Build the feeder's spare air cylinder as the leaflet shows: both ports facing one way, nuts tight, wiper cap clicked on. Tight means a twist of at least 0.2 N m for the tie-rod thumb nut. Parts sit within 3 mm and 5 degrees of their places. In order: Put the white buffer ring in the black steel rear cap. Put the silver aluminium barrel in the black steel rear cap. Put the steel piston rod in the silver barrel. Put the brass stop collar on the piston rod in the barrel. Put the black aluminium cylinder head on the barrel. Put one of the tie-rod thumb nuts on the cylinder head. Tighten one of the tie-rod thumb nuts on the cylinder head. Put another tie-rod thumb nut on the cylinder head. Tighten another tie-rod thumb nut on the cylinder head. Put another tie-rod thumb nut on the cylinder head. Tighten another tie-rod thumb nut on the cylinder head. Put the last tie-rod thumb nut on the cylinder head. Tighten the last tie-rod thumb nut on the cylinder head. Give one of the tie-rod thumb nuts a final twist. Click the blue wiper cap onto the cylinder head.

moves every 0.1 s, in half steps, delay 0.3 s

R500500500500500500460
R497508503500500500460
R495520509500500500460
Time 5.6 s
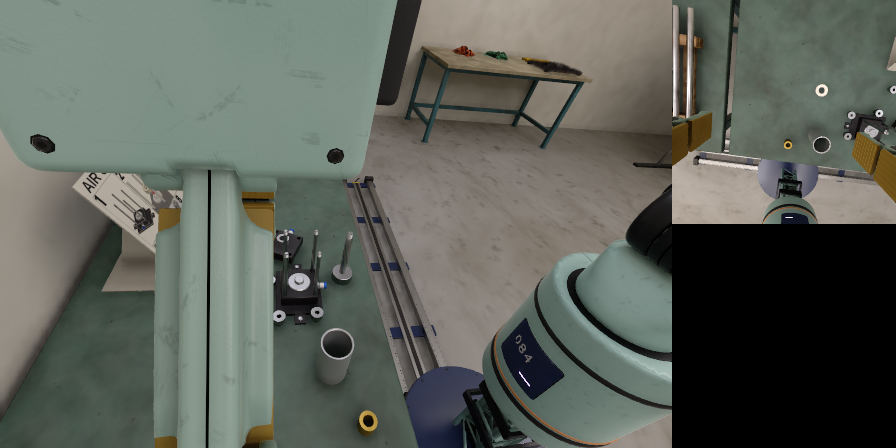C540 R493553281500600500485500599176e590412316

R491544519500500500460
R485570531500500500460
R481590535500500500460
R480596538500500500460
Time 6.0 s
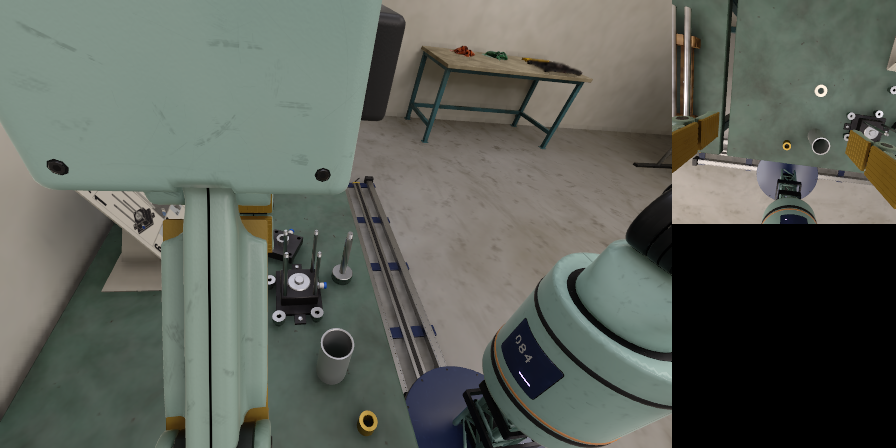C540 R491560284500600500485500599142e587413316

R481596540501500502460
R479596540500500504460
R480598538500500504469
R482598537
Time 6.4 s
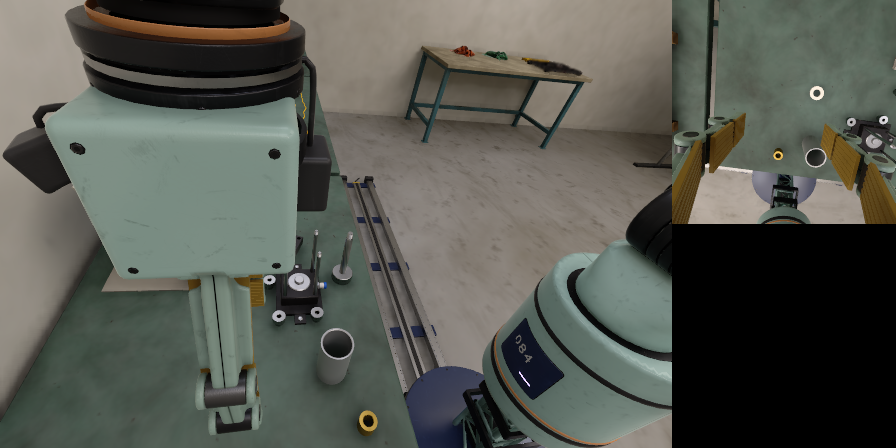C540 R487578291502600500485500599091e574419316

R480600538
R481598540
R481598540
R482598537
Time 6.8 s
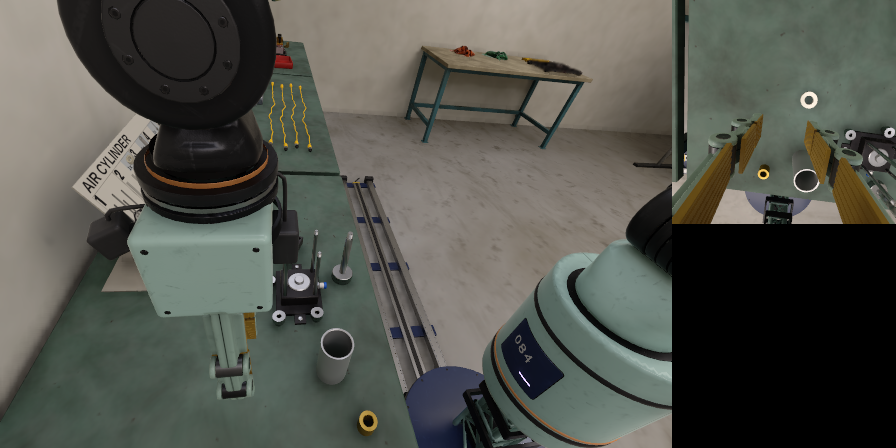C540 R483600299501600499485501599060e559428317

R481596535
R483592534
R485576529
R489552518
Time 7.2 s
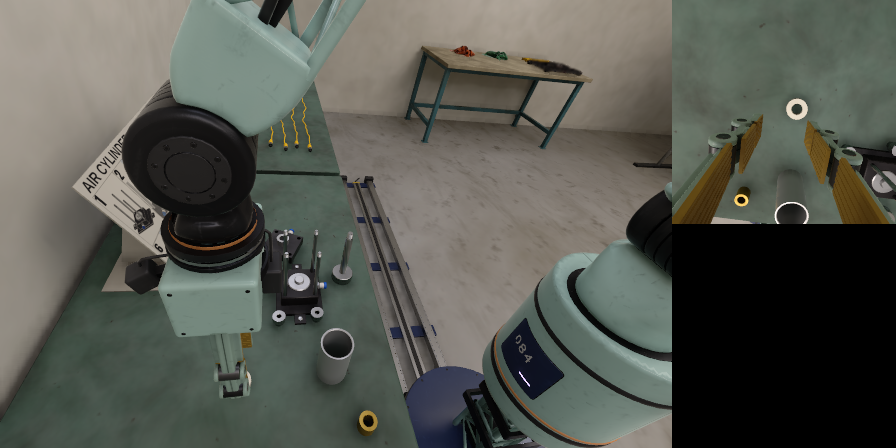C540 R479624308501600499485501599060e544439319

R495526509
hold
hold
hold
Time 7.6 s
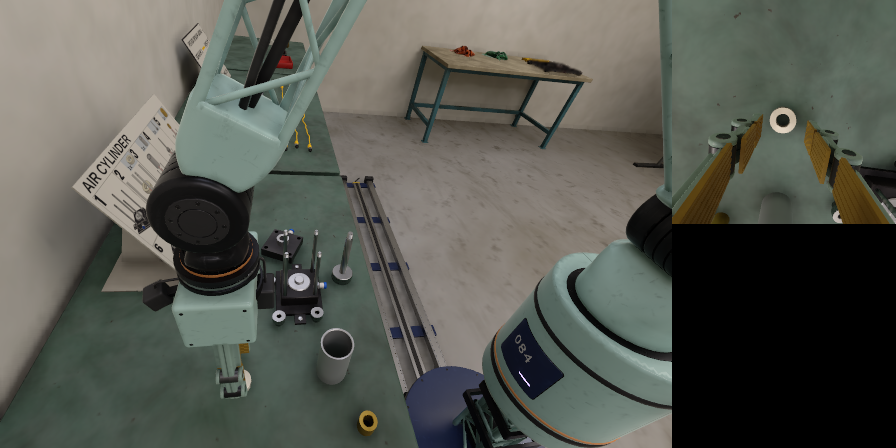C540 R477633312501600499485501599060e535447321

R499502498
R499510498
R501520497
R500532496
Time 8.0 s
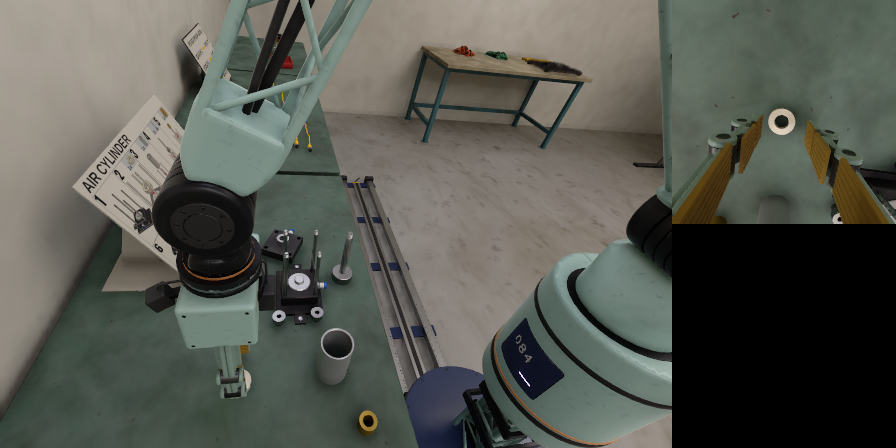C540 R477634312500600500485500599060e535447320

R499538494
R498532496
R500520500500500500500
R500508500
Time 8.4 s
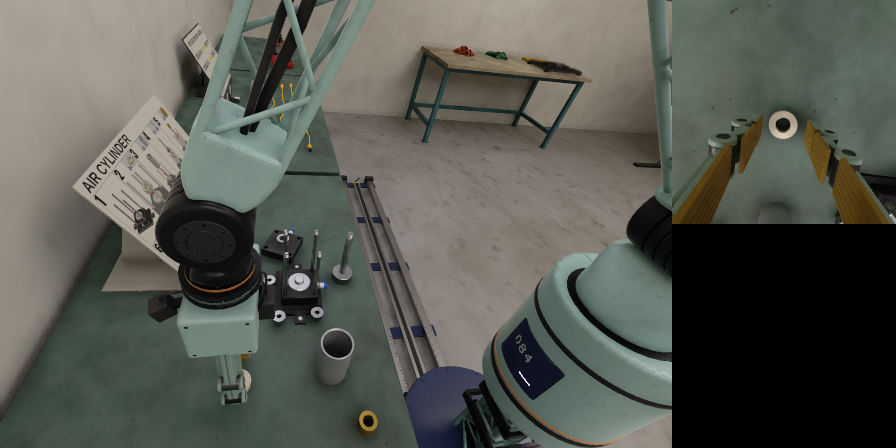C540 R477640311500600500485500599060e531451319

hold
hold
R500498500500500500471
hold
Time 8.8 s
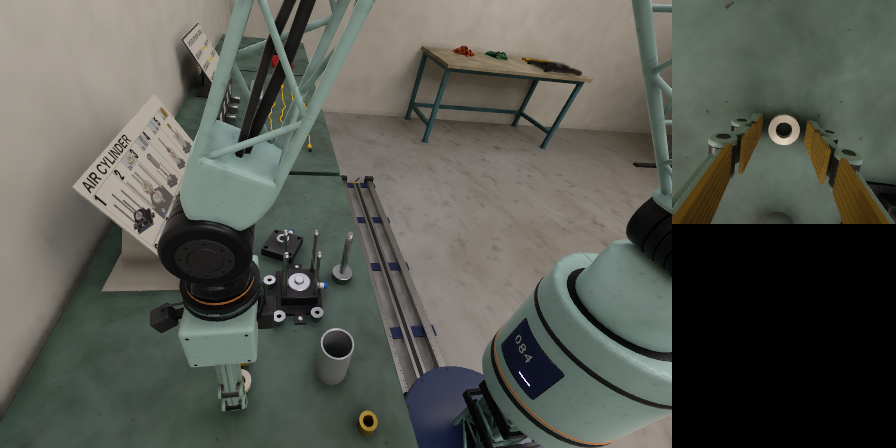C540 R477643311500600500485500599060e529453319

hold
hold
hold
hold
hold
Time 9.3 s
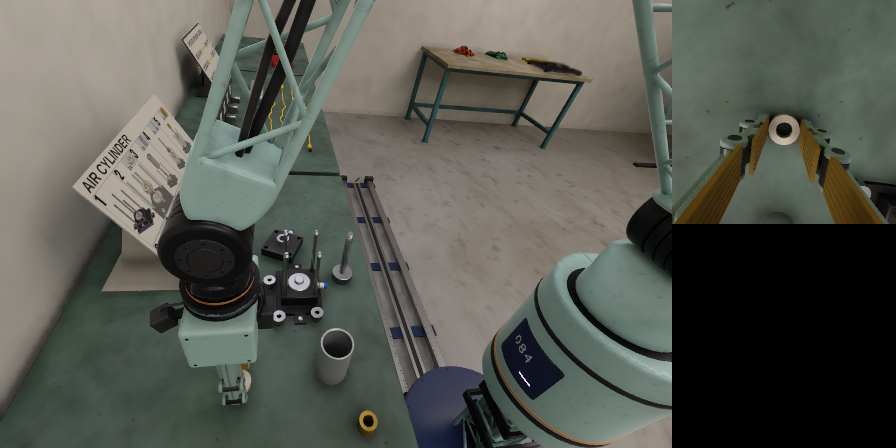C540 R477642311500600500485500599040e529453319

hold
R500486500
R501468502
R502438505
R506418513
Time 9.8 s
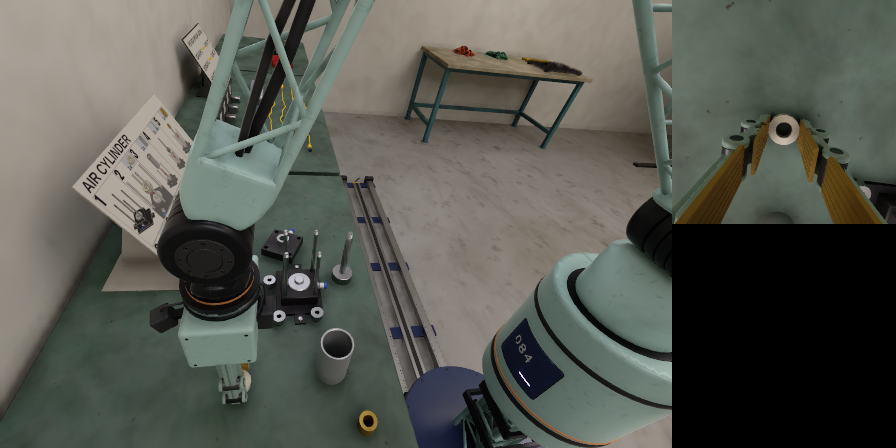C540 R476642311500600500485500599040e530452319

R511404524
R515404537
R520408550
R525414559
